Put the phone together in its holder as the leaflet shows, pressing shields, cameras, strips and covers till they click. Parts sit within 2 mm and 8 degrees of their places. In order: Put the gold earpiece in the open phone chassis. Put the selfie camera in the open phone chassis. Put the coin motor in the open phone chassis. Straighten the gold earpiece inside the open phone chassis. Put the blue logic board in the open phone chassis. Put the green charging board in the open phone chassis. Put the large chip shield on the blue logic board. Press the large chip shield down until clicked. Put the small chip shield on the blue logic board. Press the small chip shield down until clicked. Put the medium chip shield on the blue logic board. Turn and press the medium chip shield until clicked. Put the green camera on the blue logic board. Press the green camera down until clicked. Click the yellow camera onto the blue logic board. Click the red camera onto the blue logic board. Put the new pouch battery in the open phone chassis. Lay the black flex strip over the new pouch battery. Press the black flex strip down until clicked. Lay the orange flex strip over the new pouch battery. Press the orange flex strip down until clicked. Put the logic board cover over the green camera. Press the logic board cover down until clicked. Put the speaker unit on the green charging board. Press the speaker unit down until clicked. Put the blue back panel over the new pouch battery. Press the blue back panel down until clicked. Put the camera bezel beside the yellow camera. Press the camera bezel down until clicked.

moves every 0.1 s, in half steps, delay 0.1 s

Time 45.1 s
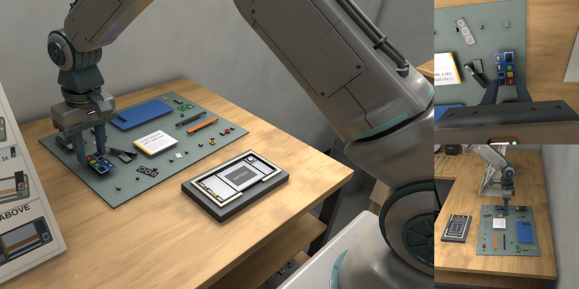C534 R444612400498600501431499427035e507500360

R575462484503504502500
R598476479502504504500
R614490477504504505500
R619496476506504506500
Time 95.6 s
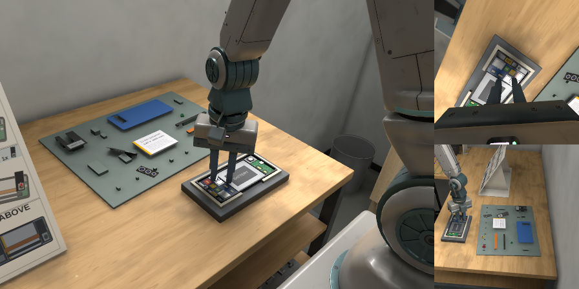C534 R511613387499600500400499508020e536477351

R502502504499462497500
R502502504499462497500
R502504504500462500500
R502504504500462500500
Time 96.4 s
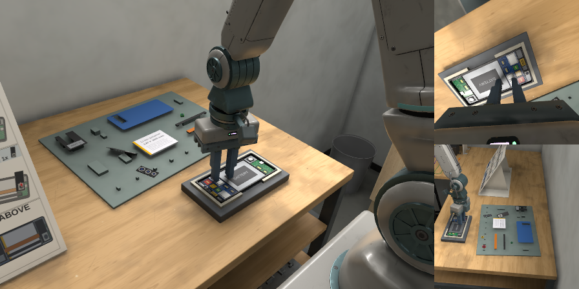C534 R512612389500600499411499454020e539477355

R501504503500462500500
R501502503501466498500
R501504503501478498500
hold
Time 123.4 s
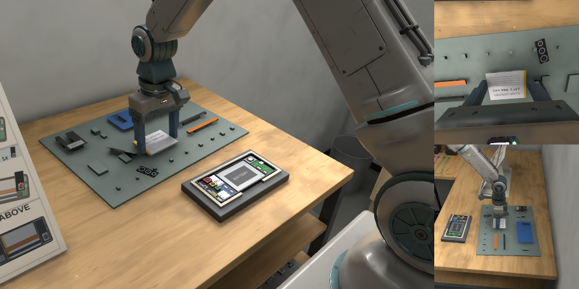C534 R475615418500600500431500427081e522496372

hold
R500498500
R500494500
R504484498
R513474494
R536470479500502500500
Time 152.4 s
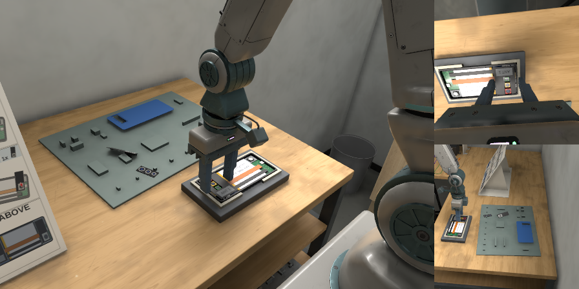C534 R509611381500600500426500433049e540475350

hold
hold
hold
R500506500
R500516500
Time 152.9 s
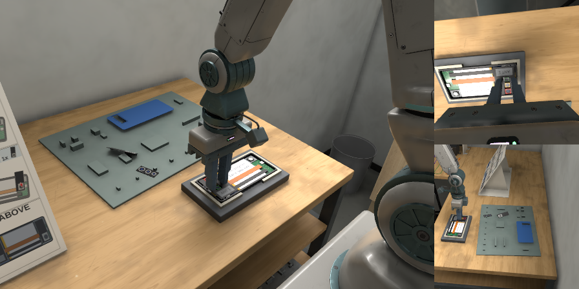C534 R509611381500600500426500433020e540476351

R500522500
R502526501
R502528501
hold
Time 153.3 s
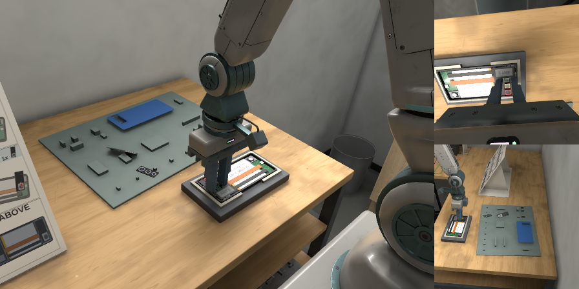C534 R509612381499600500426500433020e539476352

hold
R501512498
R500496500
R497484501498502499500
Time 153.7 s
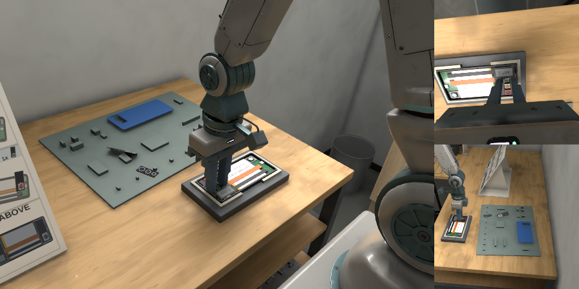C534 R509612381500600500426500433020e539476351

R490476506496508500500
R466476522489518503500
R440480539482530503540
R421488551476542502540
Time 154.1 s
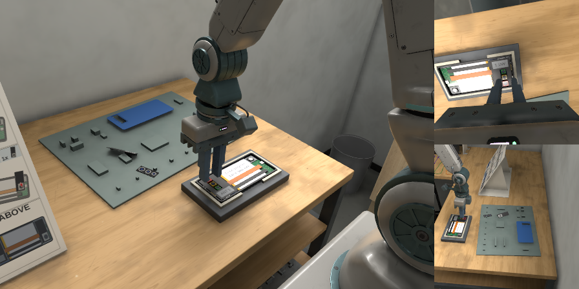C534 R502607386498600492418494444029e539477353

R410496553469550500540
R407500554466552498516
R409500555465552496500
R411500556466552491500
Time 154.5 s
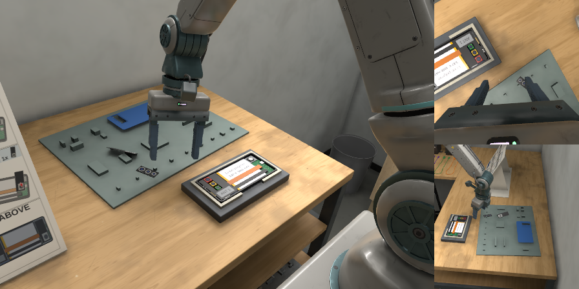C534 R482606397493595470403487481075e529489368

R409502555465552488500
R409506555465546488500
R415510552469540489500
R437516539478530489500
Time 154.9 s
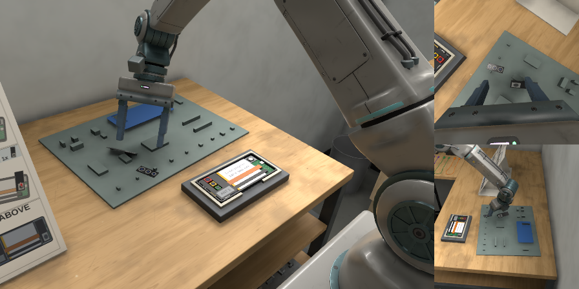C534 R463607409488586450402497518075e518509382

R461520523487518495500
R480514509494508499500
R492506505
R499502502500500500500
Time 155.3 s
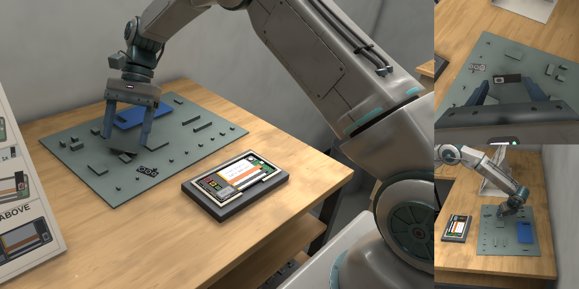C534 R458610412486582445403501526075e515517386

hold
hold
hold
R499508495
R497516489500502500500
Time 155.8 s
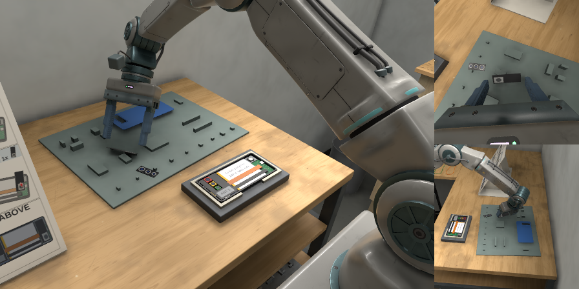C534 R458611412486582445403501526075e515518386

R498522485
R498520487
R498512492
hold
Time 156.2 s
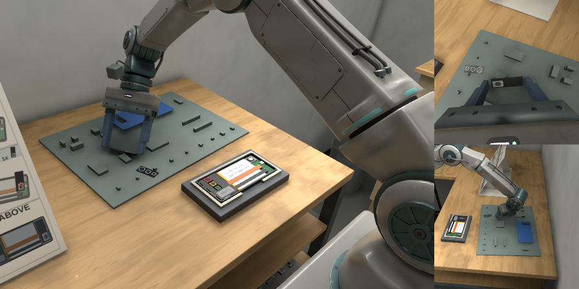C534 R457615409486582445404501527075e514518386

hold
R502500501500500500488
hold
hold
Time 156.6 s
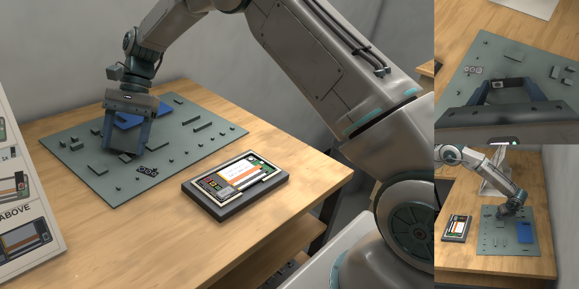C534 R457615409486582445404501527065e514518386

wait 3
R500496500
R500490500
R503484499501502498500
R508478498504502498500
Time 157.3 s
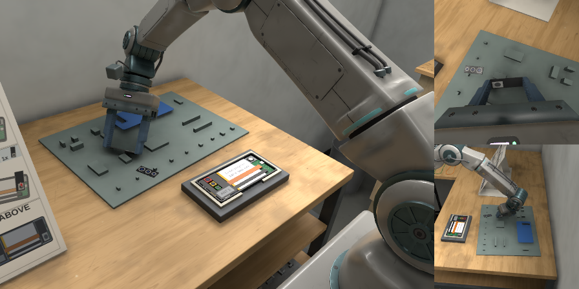C534 R457614409486582445404501527065e514517385

R530468497508506495500
R554462495510510492500
R587472491514516488500
R607486489519520483500
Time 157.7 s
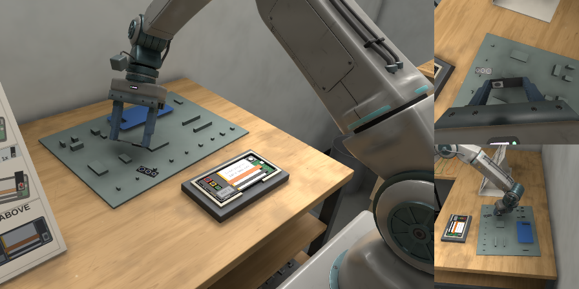C534 R466607408487586451406504533065e520504379

R617492488522522483500
R617496488525524482500
R618500489526524483500
R619500487526526483500
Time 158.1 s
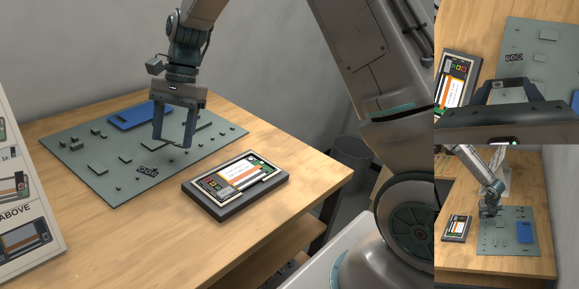C534 R490606406491595469414508550065e529488367

R619500487525526485500
R618500486526524488500
R614504489525522489500
R605508488521520492500
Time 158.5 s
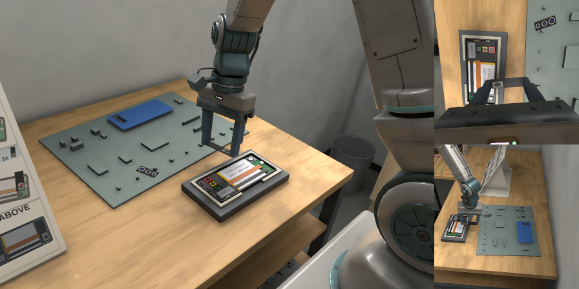C534 R516606403496599489425504566065e538478356

R580516491513516494500
R551520496509510496500
R523516500
R507506500501502498500
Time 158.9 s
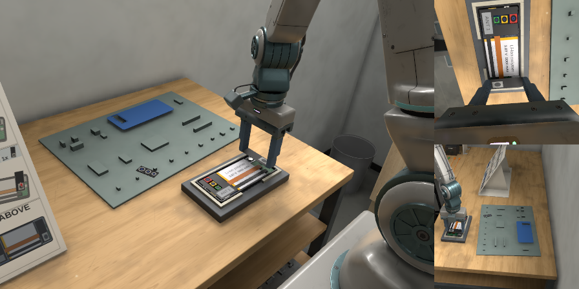C534 R531610402499600499432500574065e541477355

R502502501
hold
R500500500
hold
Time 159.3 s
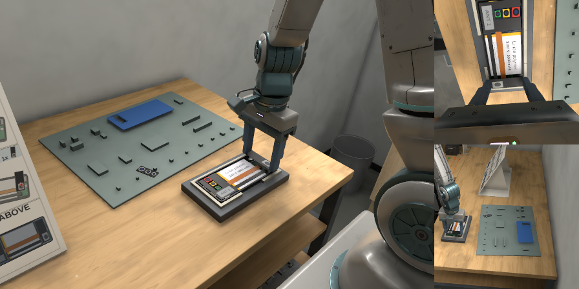C534 R532610402499600499433500574065e541477356

hold
R500502500
R500504500
R500508500
R502508501
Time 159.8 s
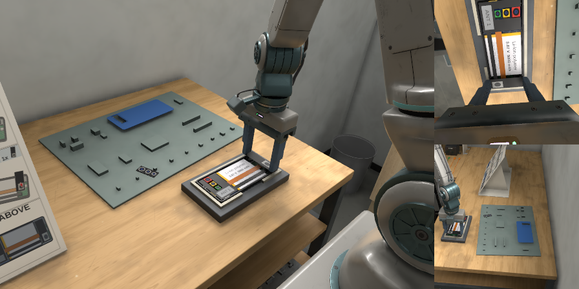C534 R532611402499600499433500574065e541477356

R502506501
R500502500500500500506
hold
hold
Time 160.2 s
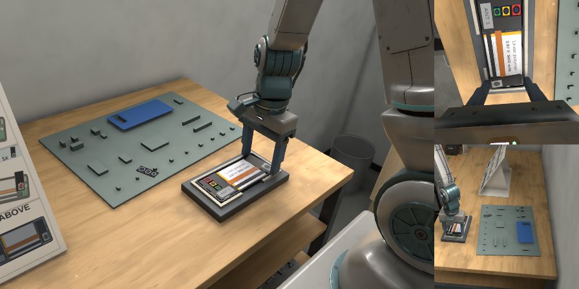C534 R532612402499600499433500574071e540478357

R500496500
R502492501500500500460
R502494501500500500460
R500498500500500500460
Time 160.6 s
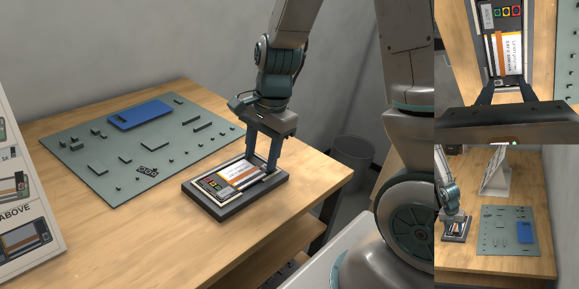C534 R532611402499600499433500574031e541477356

R500500500500500500469
R500500500
hold
R500502500
R500510500
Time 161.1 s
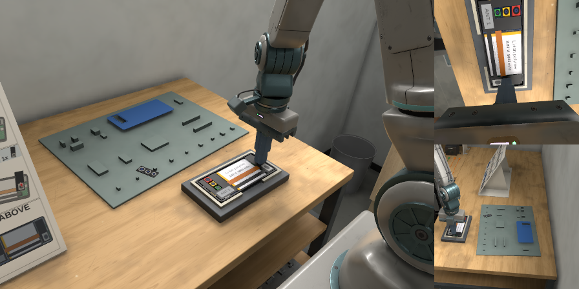C534 R532611402499600499433500574000e541477356

R500518500
R500520500
R500524500
R500524500
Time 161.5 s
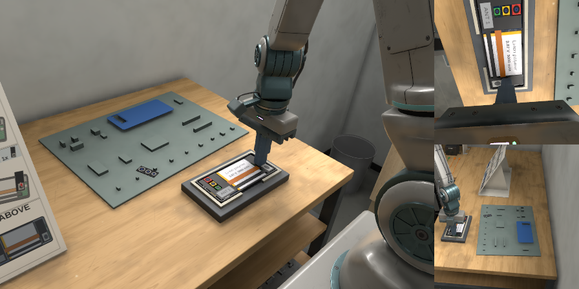C534 R532612402499600500433499574000e540478358

hold
hold
R500508496
R498496496
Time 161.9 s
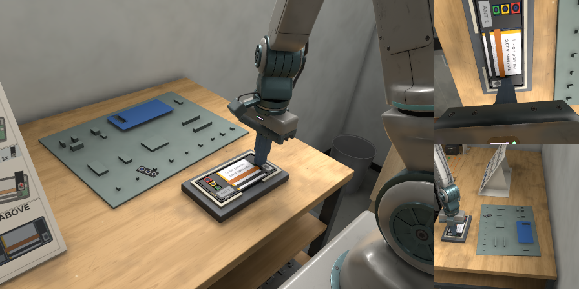C534 R532612402499600500433500574000e540478357

R493486500
R482480510
R458484531
R431490550500498500540
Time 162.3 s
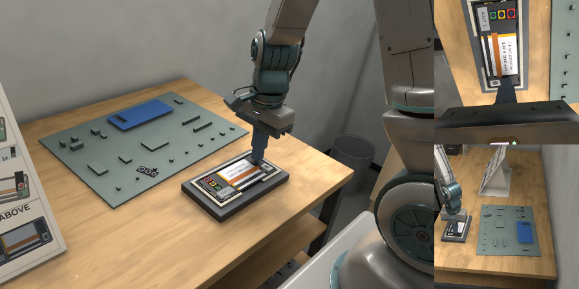C534 R528609405499600499433500574000e539478356

R410494565500496500540
R400498571502496501540
R398500574502498501540
R396500573502496501540
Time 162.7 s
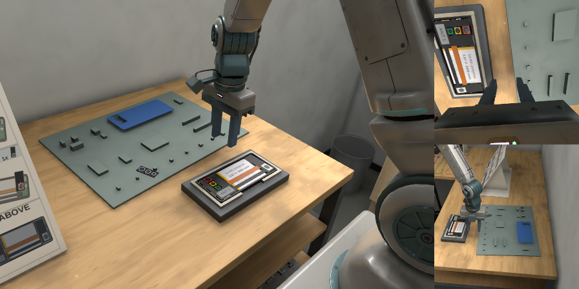C534 R507608420499600500431500572070e527486362

R397500576502496501514
R397500576502496501500
R396500573502496501500
R396500573502496501500
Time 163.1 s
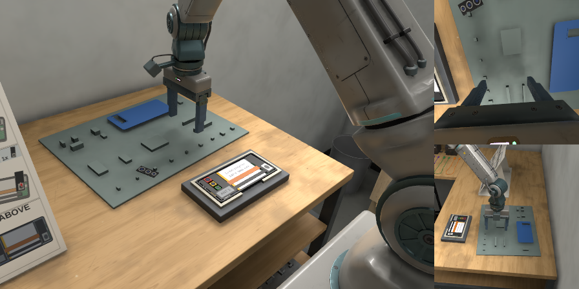C534 R484608435499600500429500570084e516499370

R398500574
R402502570502498501500
R422506556501496503500
R444510539
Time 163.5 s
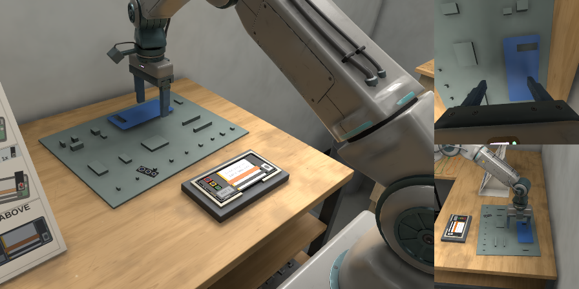C534 R464609449499600500427500569084e508518380

R471508522
R489504510502500501500
hold
R502500501
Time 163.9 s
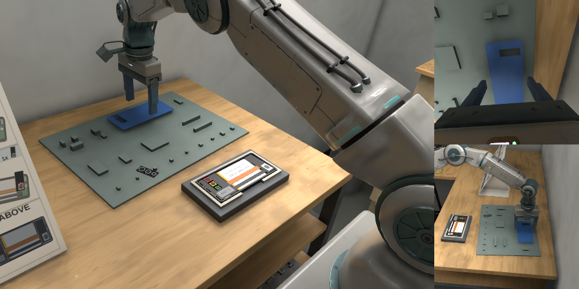C534 R460610452498600500427499569084e506523382

hold
R500500500
R500502500
R500510500
R500520500
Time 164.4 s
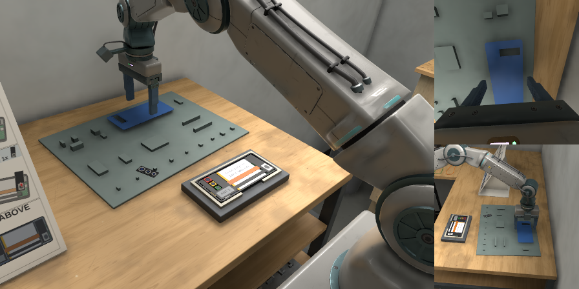C534 R460611452498600500427498569084e506523382

R500526500
R500526500
R500516500
hold
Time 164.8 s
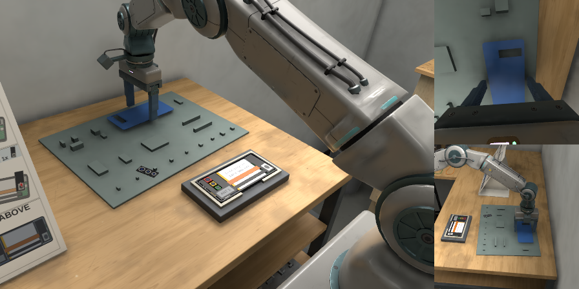C534 R460616452498600500427499569084e506526383

hold
R502500501500500500489
hold
hold
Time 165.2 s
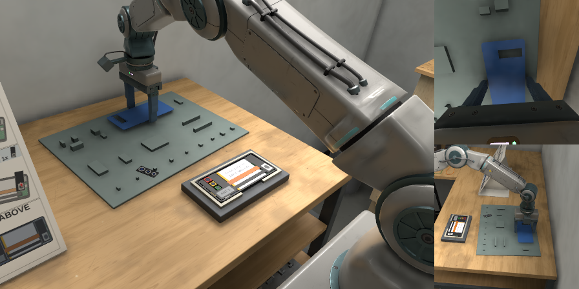C534 R460616452498600500427498569075e506526383

hold
R500500500500500500497
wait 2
R500498500
R501494498
R503480495
R513470487
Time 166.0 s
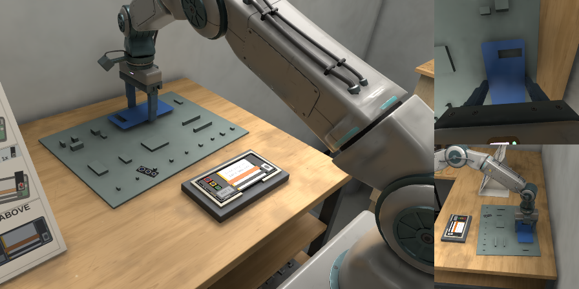C534 R460614452498600500427498569075e506524382

R535466465
R559470440500502500500
R575480421500504500500
R584492413498504499500
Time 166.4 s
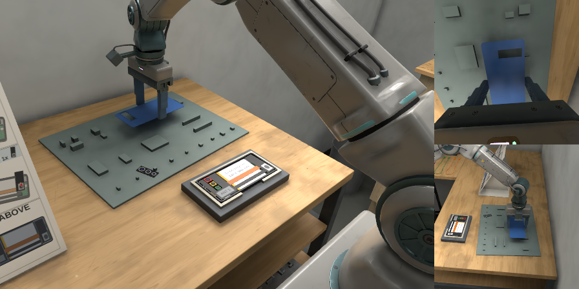C534 R471608441498600501428498569075e511507373

R588498411498504499500
R587500408498504499500
R587500408498504499500
R587502408499504497500
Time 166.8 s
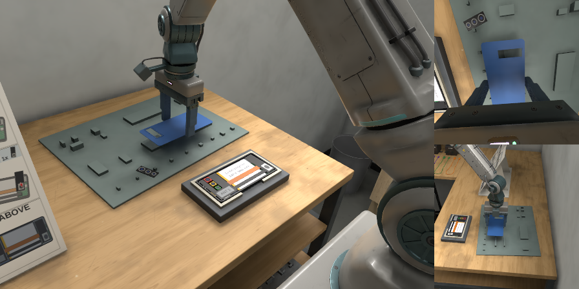C534 R490608421498600501430498571075e520490362

R587500408499504497500
R586500409
R585502411498502499500
R581504415498504499500
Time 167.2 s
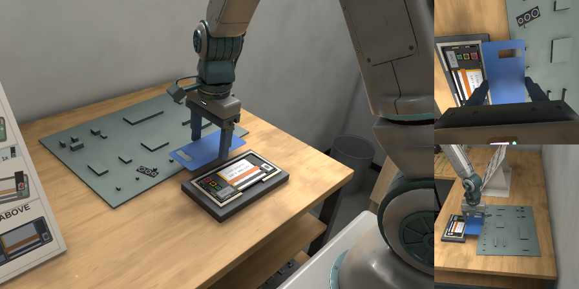C534 R509608402499600501432499573075e531479352

R564508431
R545510452
R524508475
R510504492498500499500
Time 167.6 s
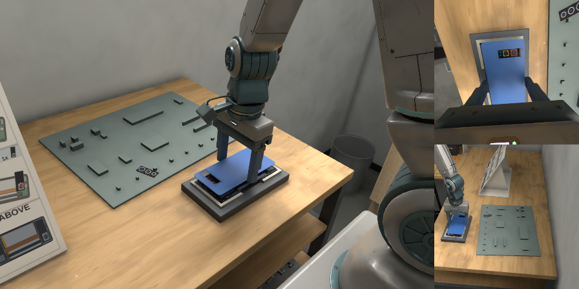C534 R520610391499600501432499574075e537476348

hold
R499502502
hold
hold
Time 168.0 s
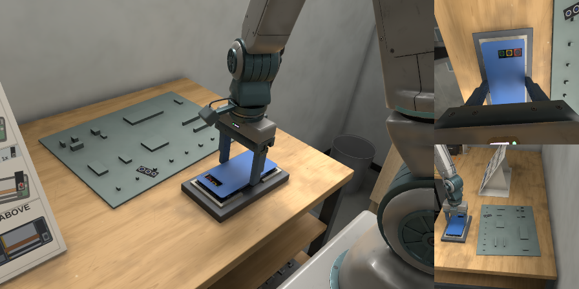C534 R520610391499600500432500574075e537476348

R500502500
R502504501500502500500
R502506501
R500508500
hold
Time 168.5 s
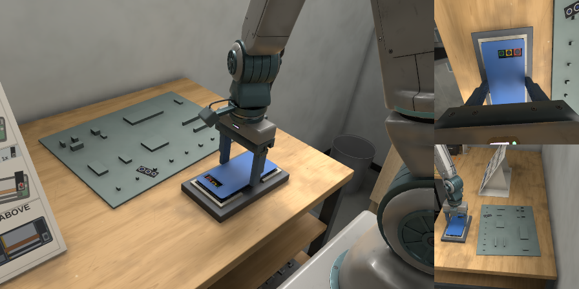C534 R520611391499600500433500574075e536476349

R500502500502500501506
hold
hold
hold
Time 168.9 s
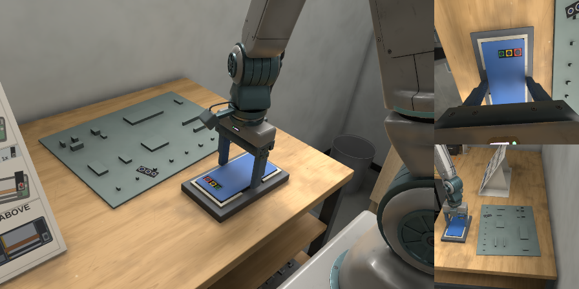C534 R520612391499600501433499574081e536476350

hold
R500494500
R500490500500500500463
R500492500
hold
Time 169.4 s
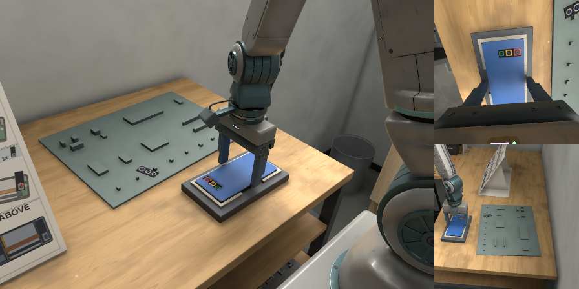C534 R520610391499600501433499574054e537476348

hold
R500502500
R500512500
R500522500
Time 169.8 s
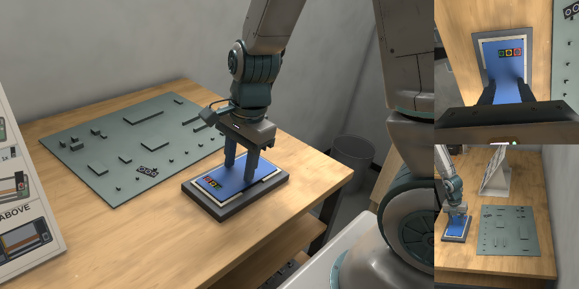C534 R520611391499600501433499574044e536476349

R500526500
R500532500
R500532500
hold
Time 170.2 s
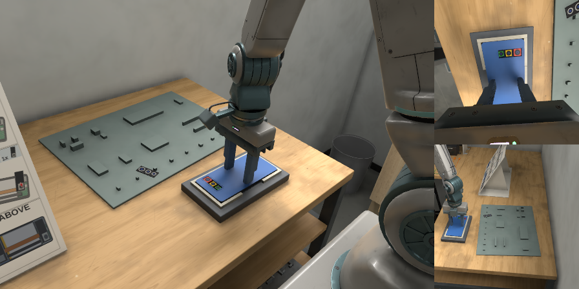C534 R520612391499600501433499574044e535477350

hold
R501512498
R500496500
R496484500502498501500
R488476500502496501500
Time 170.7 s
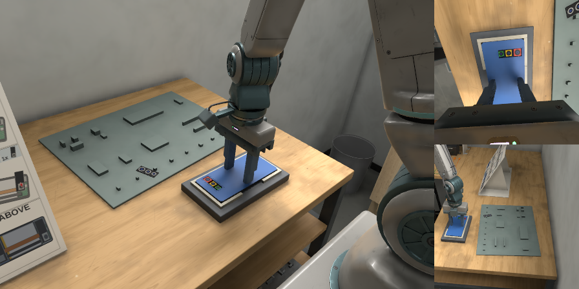C534 R520611391500600500433499574044e536476348

R461476503500492500500
R433480507500486500509
R408488510500480500500
R393494511500476500500
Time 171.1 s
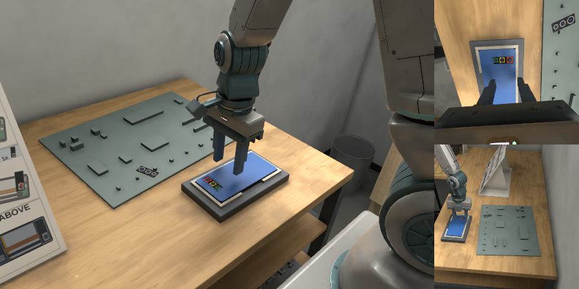C534 R509606392499600501427499569053e533477346

R386498511498472499500
R387502510499472502500
R394508509499476502500
R409516509499480502500
